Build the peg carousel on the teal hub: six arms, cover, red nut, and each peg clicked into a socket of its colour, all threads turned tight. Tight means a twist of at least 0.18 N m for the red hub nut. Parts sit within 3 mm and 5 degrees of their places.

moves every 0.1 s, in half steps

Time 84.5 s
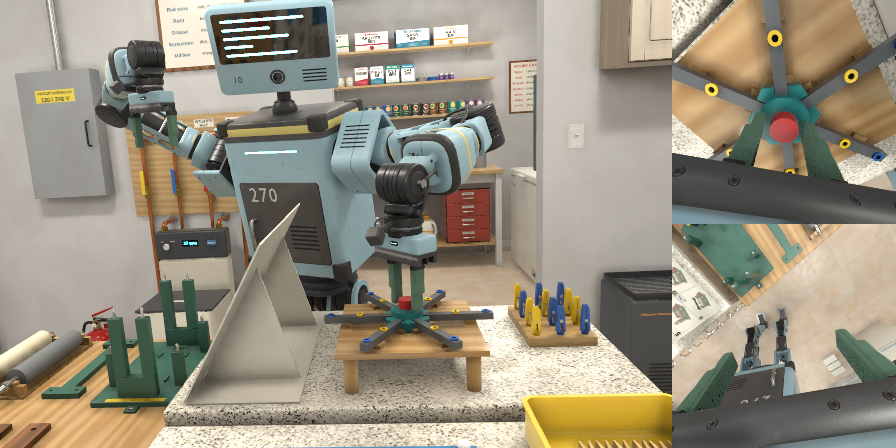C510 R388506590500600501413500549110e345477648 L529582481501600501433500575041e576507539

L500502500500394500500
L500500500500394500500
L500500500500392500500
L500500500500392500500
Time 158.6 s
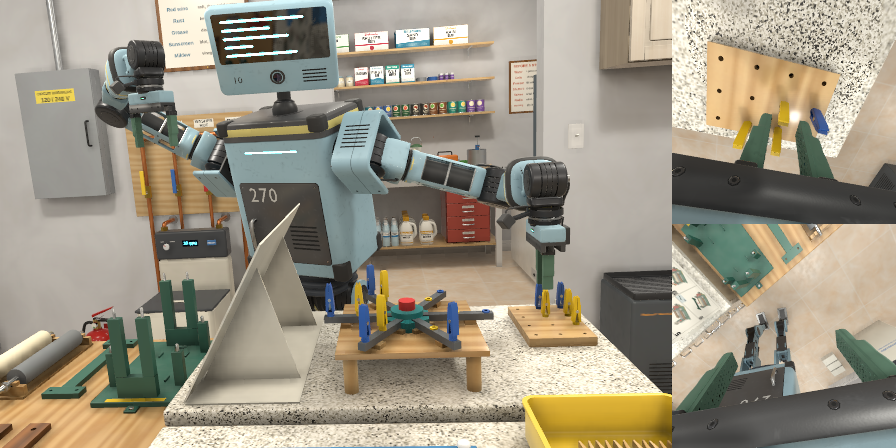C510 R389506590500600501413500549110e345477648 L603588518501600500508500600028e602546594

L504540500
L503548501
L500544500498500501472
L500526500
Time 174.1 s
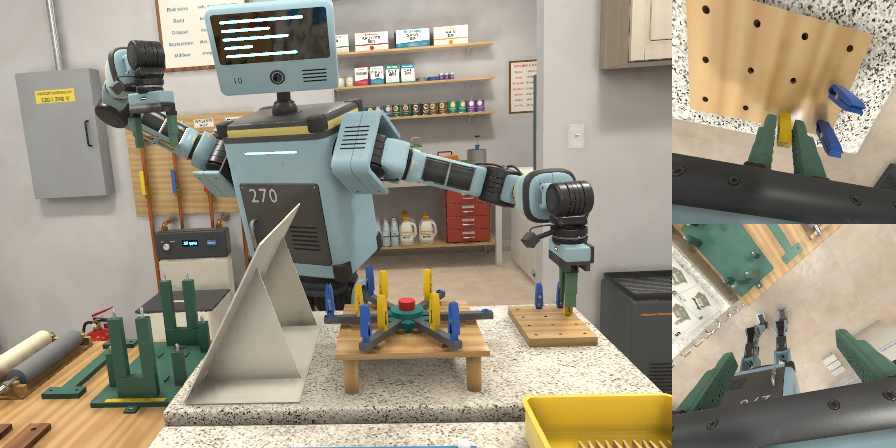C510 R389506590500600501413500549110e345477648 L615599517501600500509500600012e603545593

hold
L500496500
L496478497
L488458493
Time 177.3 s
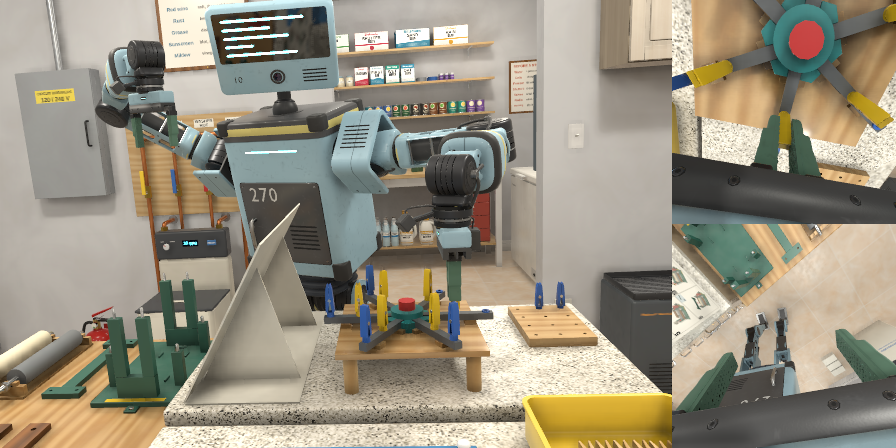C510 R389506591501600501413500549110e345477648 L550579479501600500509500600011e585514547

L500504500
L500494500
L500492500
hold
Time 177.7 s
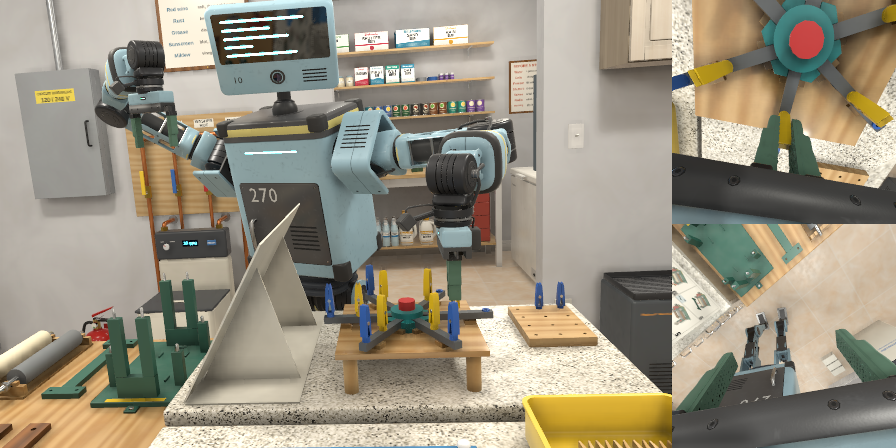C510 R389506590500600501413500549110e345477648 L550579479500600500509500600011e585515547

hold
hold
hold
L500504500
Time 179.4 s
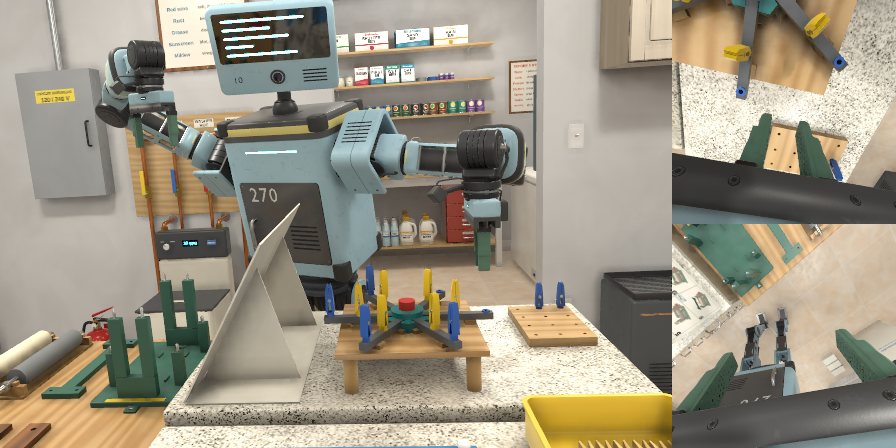C510 R389506590501600501413500549110e345477648 L568571496500600499509501600028e598530566

L589532582
L587532581e522548594
L587532583e516528596
L587530581
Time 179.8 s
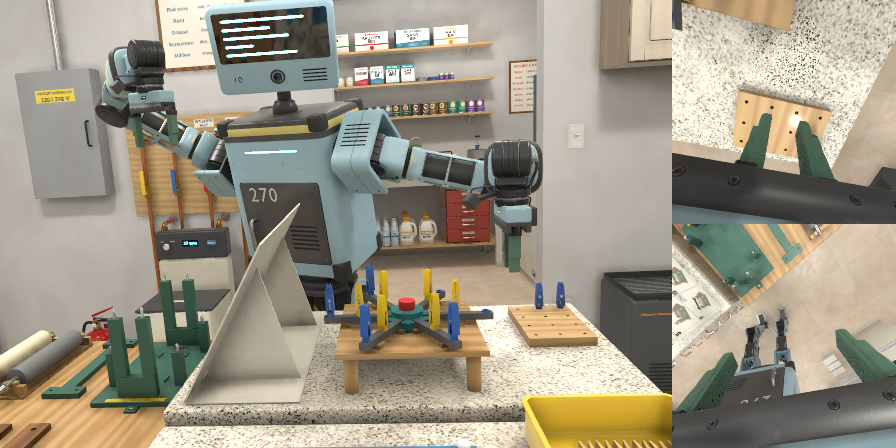C510 R389506590500600500413500549110e345477648 L587577514500600499508501600028e603542587

L582534576
L575538571
L555540551
L532538529
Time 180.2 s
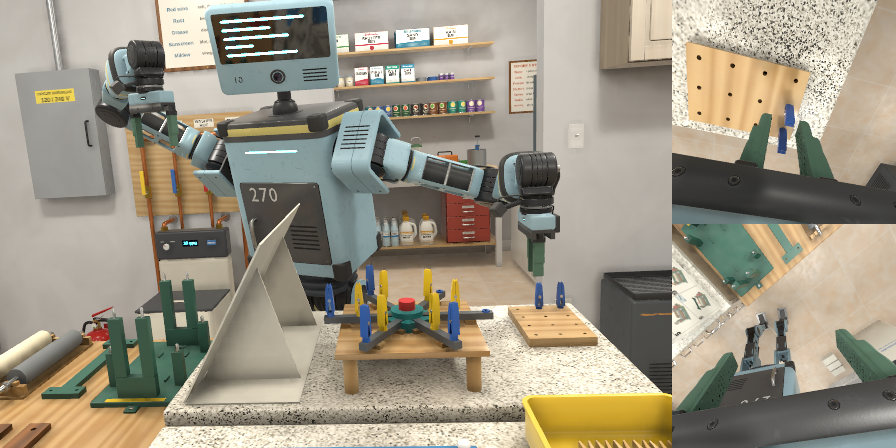C510 R389506591501600501413500549110e345477648 L603585528500600499509501600028e602548604

L515524513
L504508503
hold
hold
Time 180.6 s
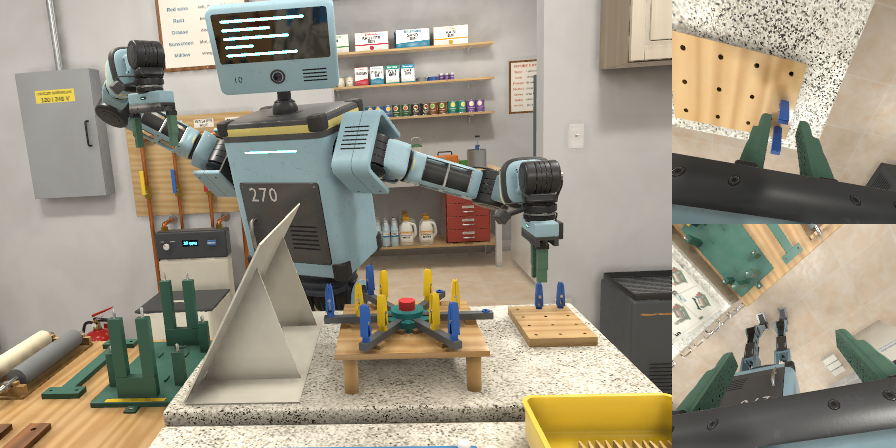C510 R389506590500600501413500549110e345477648 L604588530501600500509500600028e602549606

L499522498500496500500
L498542496500494500500
L499550498
L500544500500498500472
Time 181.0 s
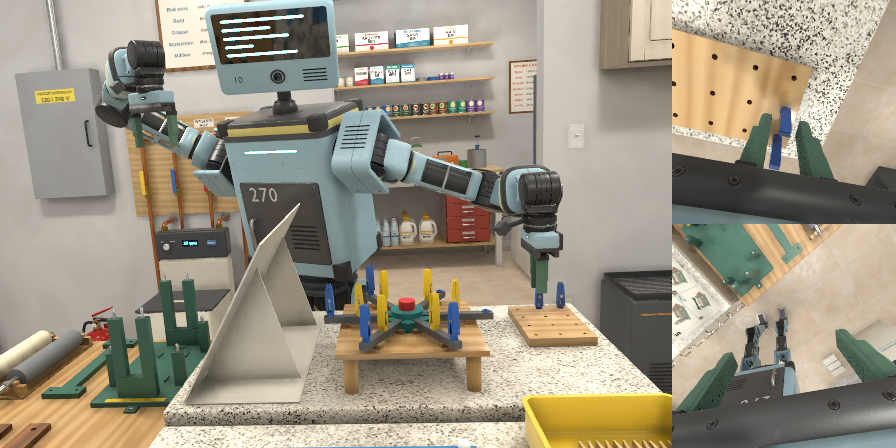C510 R389506590500600501413500549110e345477648 L604595529501600500506500600028e601551606

L500526500
hold
hold
L497498499
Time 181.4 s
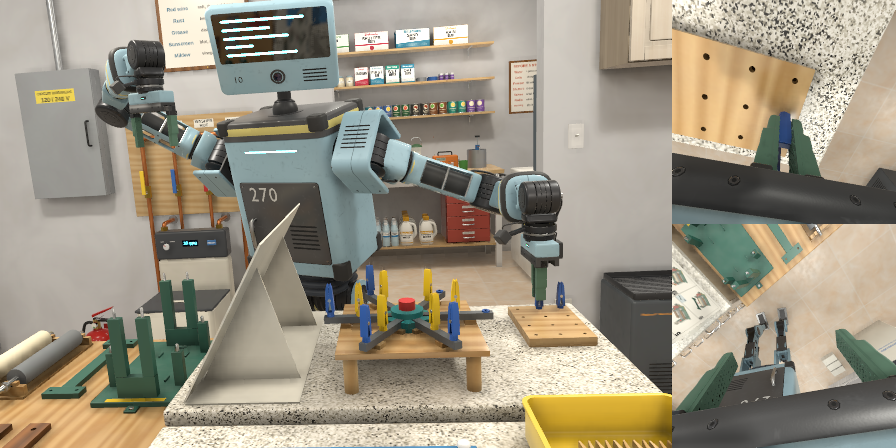C510 R389506591500600501413500549110e345477648 L604599529501600500505500600011e601552606

L495480498
L487460495500494500500
L457448483498478501500
L428448474498460501500
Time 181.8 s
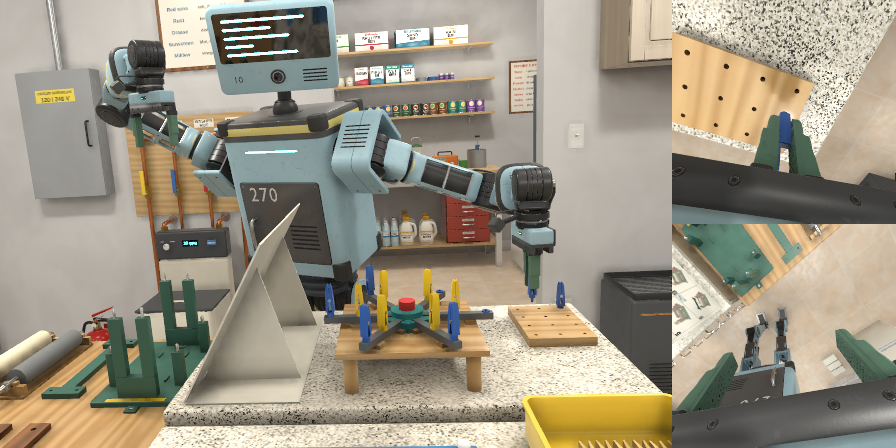C510 R389506591500600501413500549110e345477648 L598590527501600499494501600011e601551604

L411452467500452500500e508474452
L403456464501450502500e510460442
L402460465501450502500e505468436
L402460465501448502500
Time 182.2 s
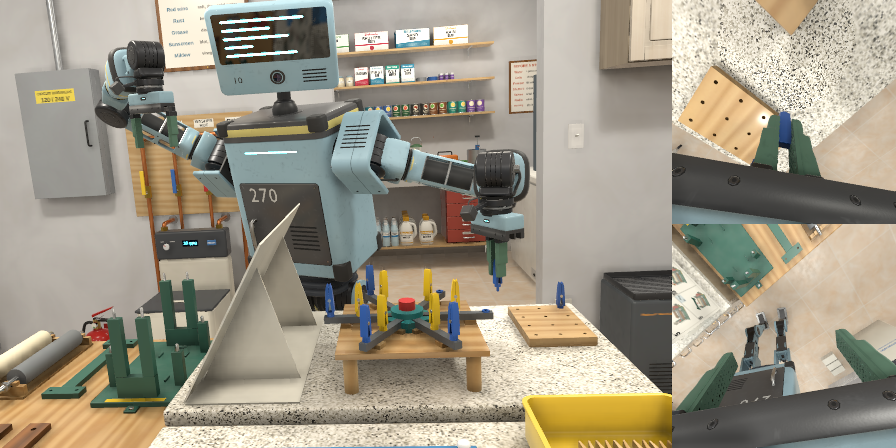C510 R389506590500600501413500549110e345477647 L577581520501600499457501590011e603545592

L401456463501448502500
L401460463500448500500
L403464464500450500500
L410474467499454503500
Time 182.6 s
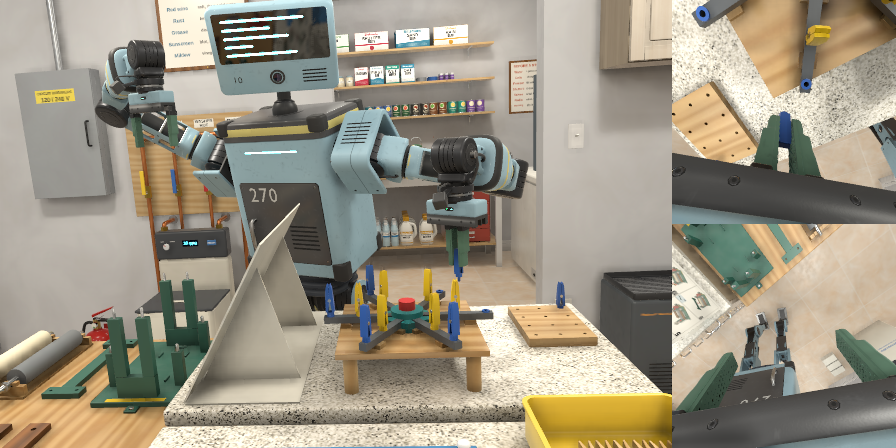C510 R389506590500600501413500549110e345477648 L556572512501600500427501568011e600537575

L433496476499468503500
L460516486499480503500
L484516494
L497506499500498500500
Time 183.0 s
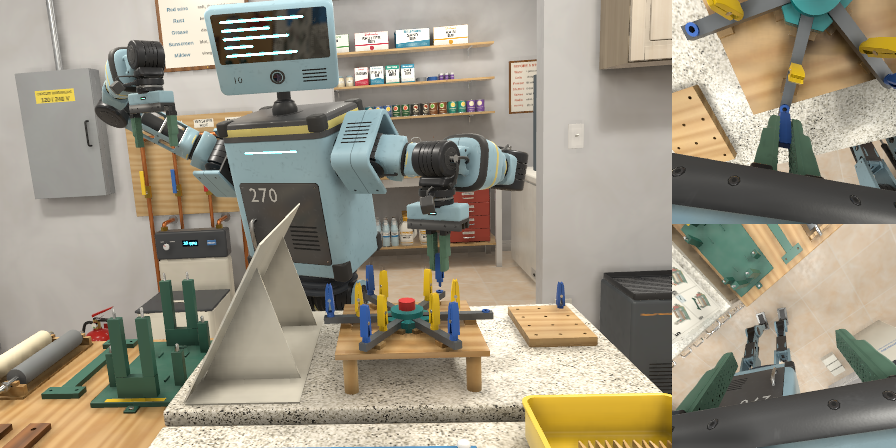C510 R389506590500600501413500549110e345477648 L548574510500600500419501558011e598532567

hold
hold
L499506498500498500500
L496510497
L496514497
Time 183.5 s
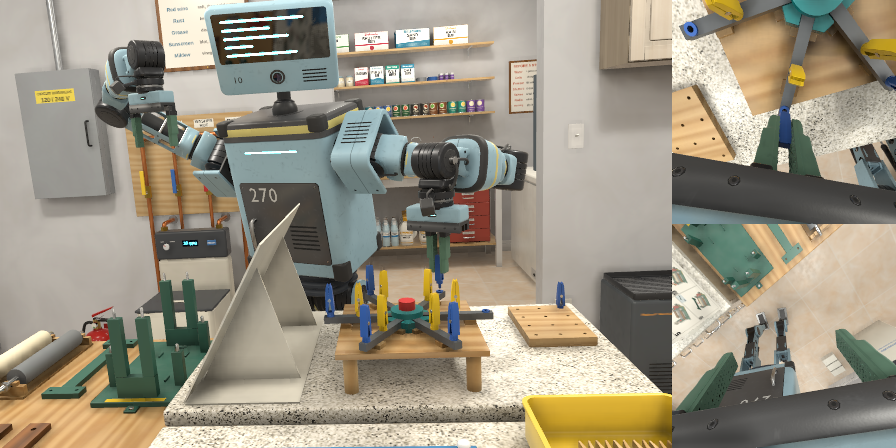C510 R389506590500600501413500549110e345477648 L548575509501600500418501558011e598531567

L499514498
L500516500
L500520500
L499522498
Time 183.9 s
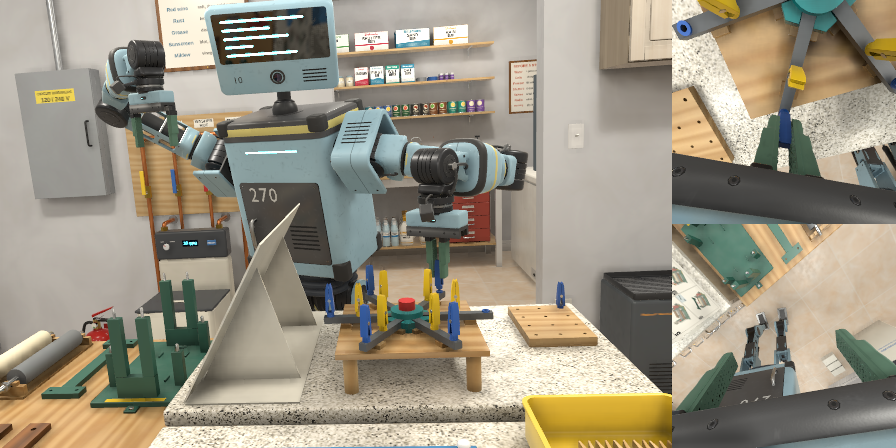C510 R389506591500600500413500549110e345477648 L548578510501600500418501558011e598532567

L499522498
L501520497
L501512497
L500504500
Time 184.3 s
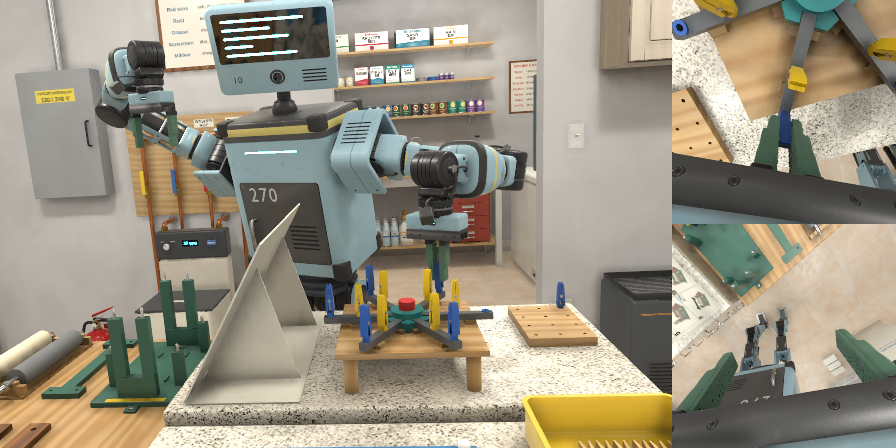C510 R388506591501600501413500549110e345477648 L548579510501600500418501558011e598532567

L500494500
L500492500
hold
hold
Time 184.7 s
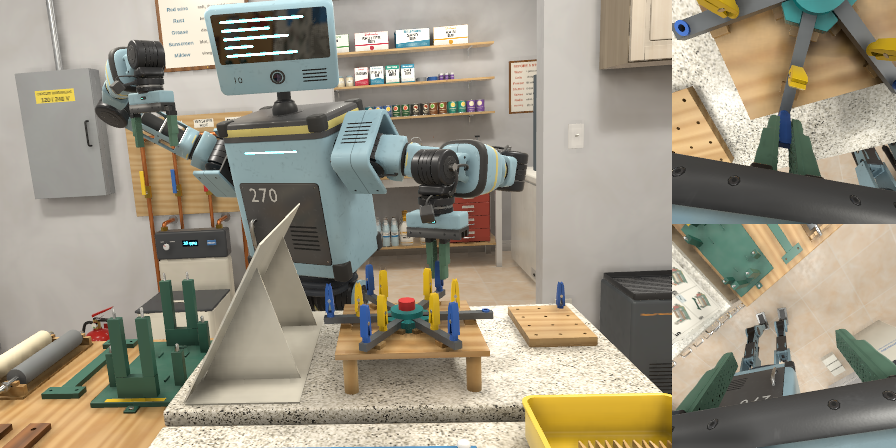C510 R389506591500600501413500549110e345477648 L548578509501600500418501558011e598532567

hold
L499504498
L499506498500500500514
L500504500
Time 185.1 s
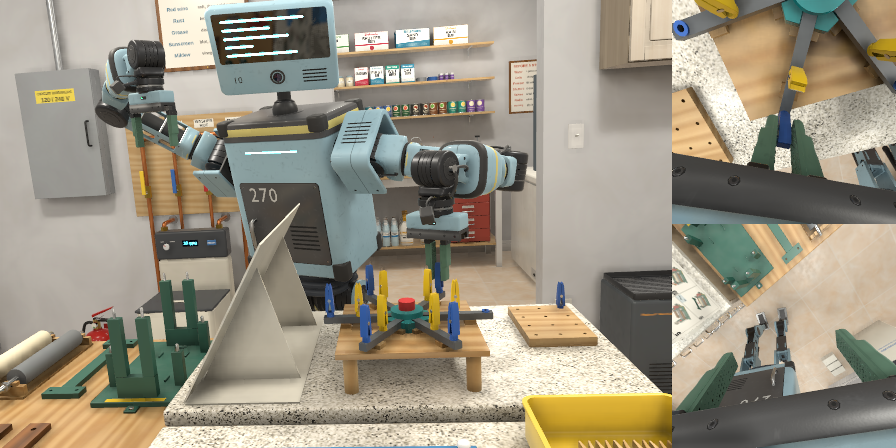C510 R389506590500600500413500549110e345477648 L548579509501600500418501558022e598532567

L500502500
hold
L500498500
L500478500
L505456502e502490499
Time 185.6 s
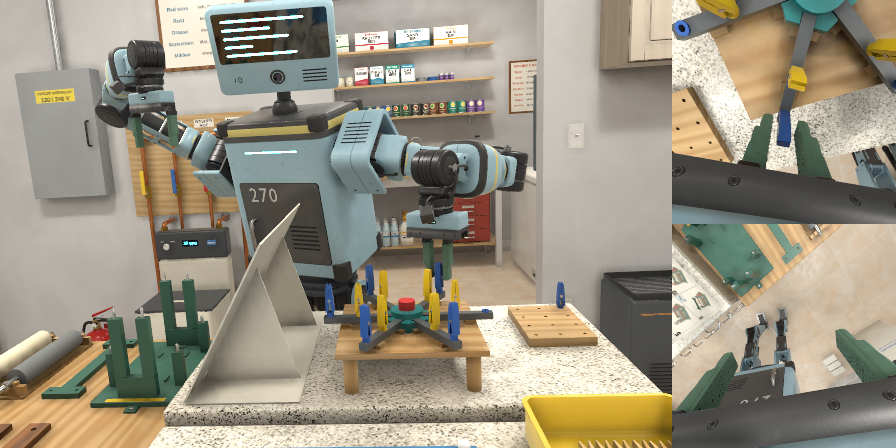C510 R389506590500600501413500549110e345477648 L548577509501600500418501558025e598532567

L527446510500510500500
L552452517500524500503
L580482524500534500500
L600514528502542499500e519536568
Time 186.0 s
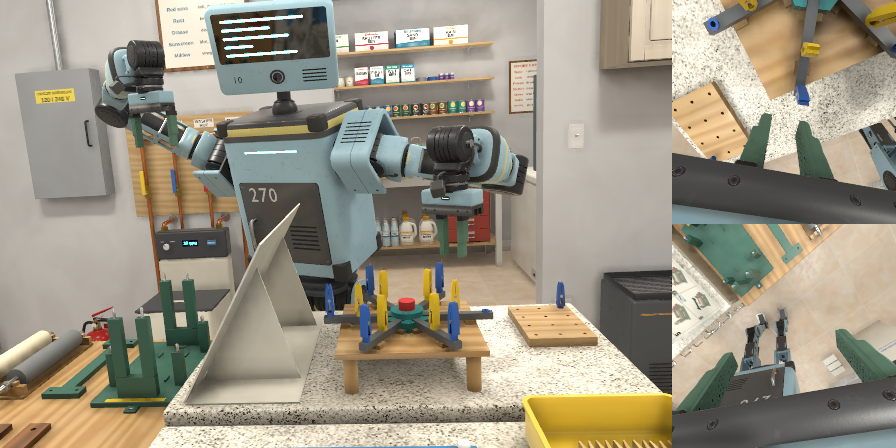C510 R388506590501600501413500549110e345477648 L558568512500600499428501570028e600536574

L608532531502546499500e519530577
L608534531501546497500e512530576
L606536532499546498500e506528570
L606536532500548500500e505520566
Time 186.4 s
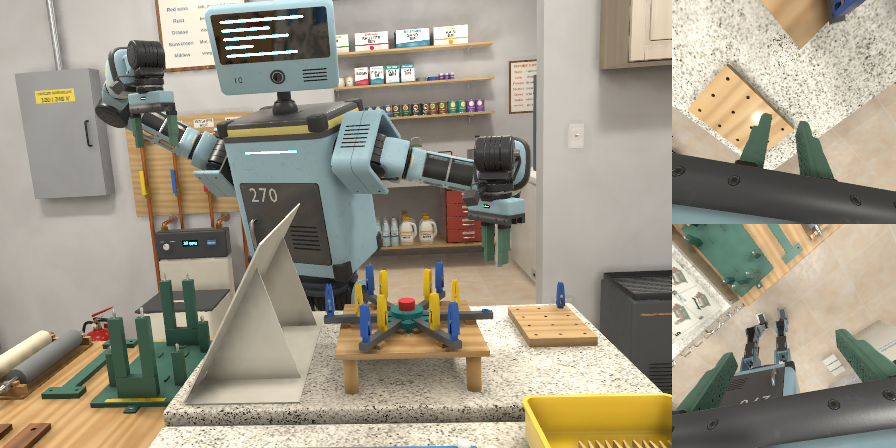C510 R389506590501600501413500549110e345477648 L581575519500600500456501590028e603543590

L606536532500548500500e503512558
L603534531499546498500
L600534530499544498500
L592534527499542498500
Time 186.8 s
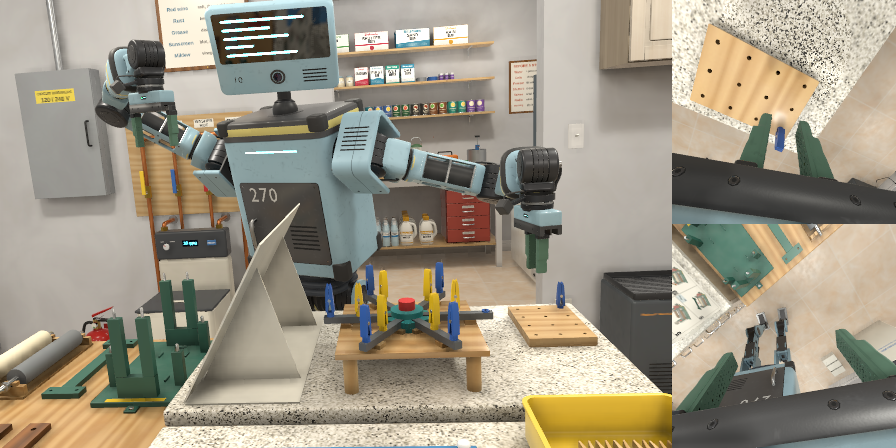C510 R389506591500600500413500549110e345477648 L604583525500600500489500599028e603545601

L571532520499534498500e498508519
L546528514501522497500
L522516505501510497500
L507506501500504500500
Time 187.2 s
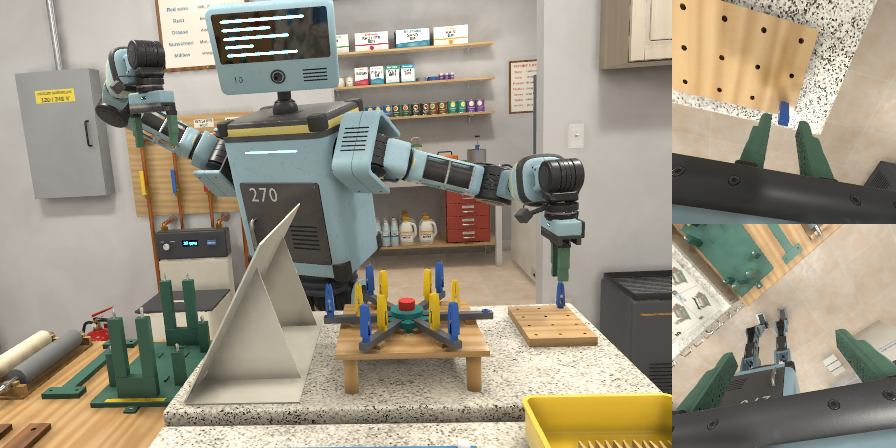C510 R389506590500600501413500549110e345477648 L615588529501600500507500600028e603546604

hold
hold
L500520500500498500500
L500542500
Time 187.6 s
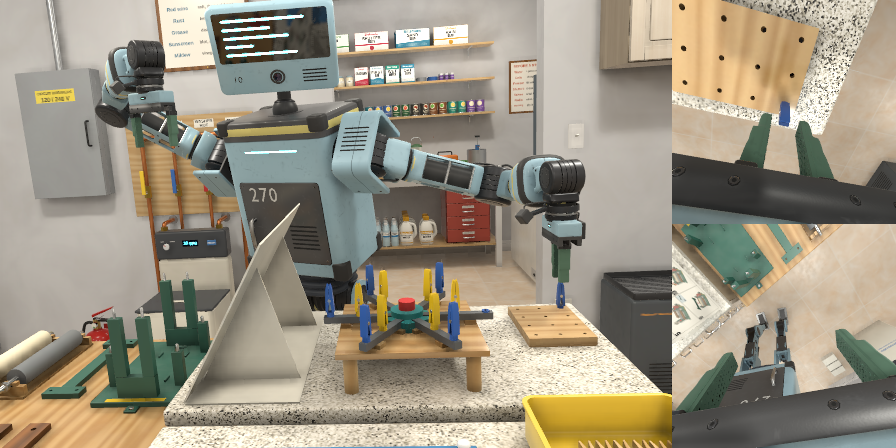C510 R389506590500600501413500549110e345477648 L615590528500600500508500600028e603546604

L500550500
L500544500499500498472
L500526500
L500508500
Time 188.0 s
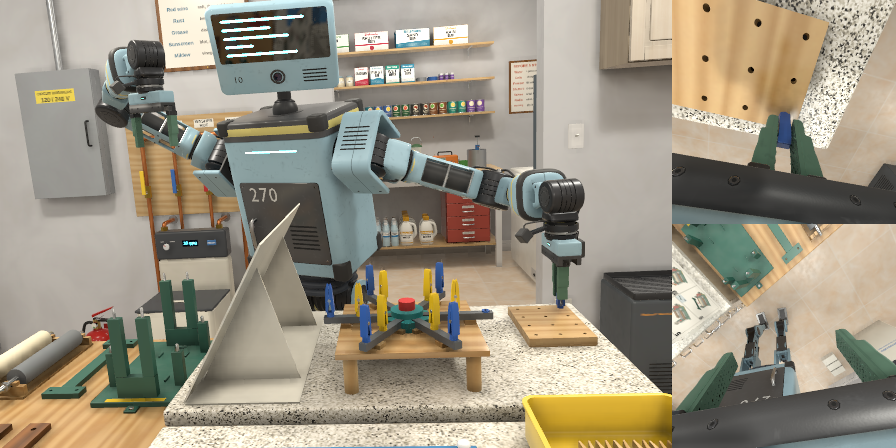C510 R389506590500600501413500549110e345477648 L616599529501600500507500600012e602549605

hold
L499498498
L499478498
L495456494
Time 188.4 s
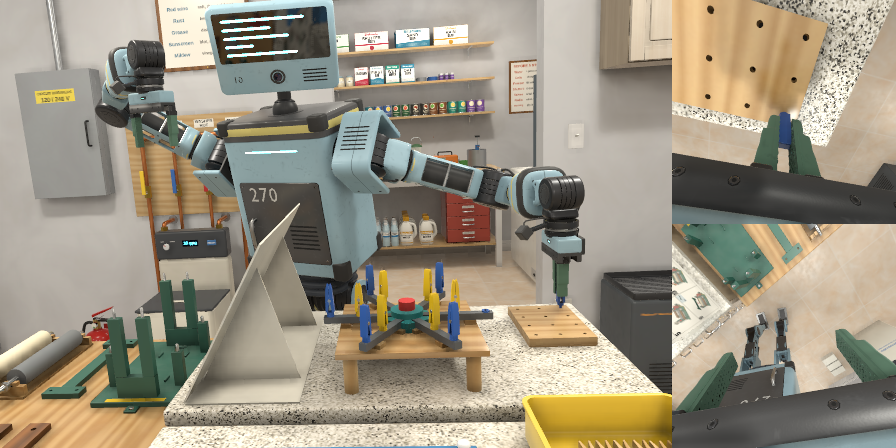C510 R389506590500600501413500549110e345477648 L615596528501600500507500600011e602548605

L472444473
L448446450
L431456433
L423466426501502502500
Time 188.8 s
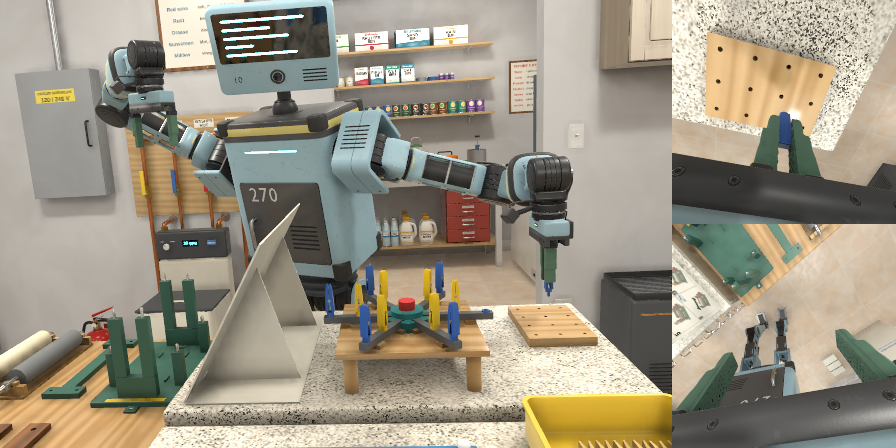C510 R389506590500600501413500549110e345477648 L603585517501600500507500600011e603545595

L422472424
L420472423
L419472421500502500500e489456419
L419472421e484442415
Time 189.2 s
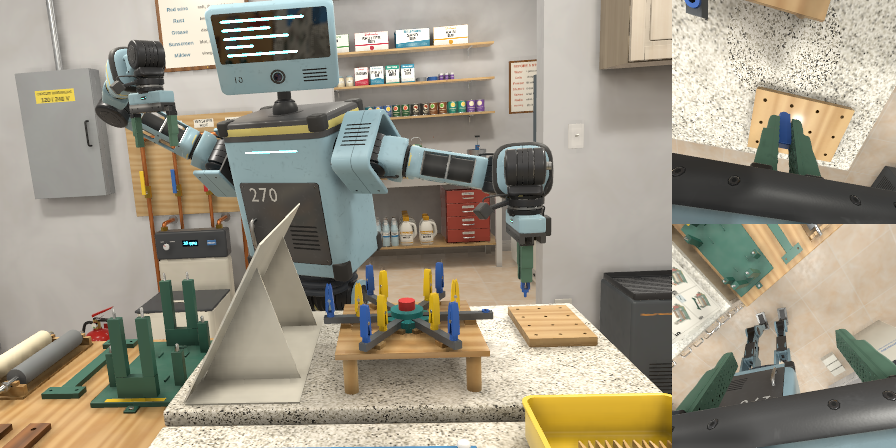C510 R389506590500600501413500549110e345477648 L586579500501600500509500600011e601537577

L420474423
L420474425498502501500
L423474426
L427478430
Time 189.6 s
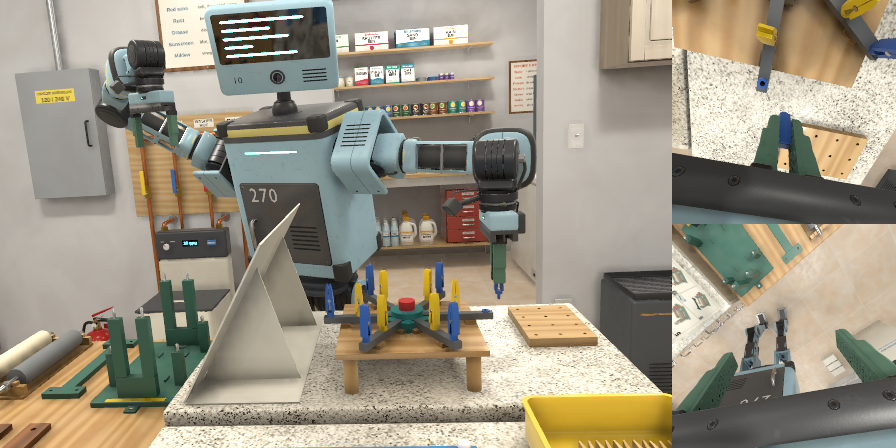C510 R389506590500600501413500549110e345477648 L569574484501600500509500600011e595524559

L444492447
L464504466
L483508483
hold
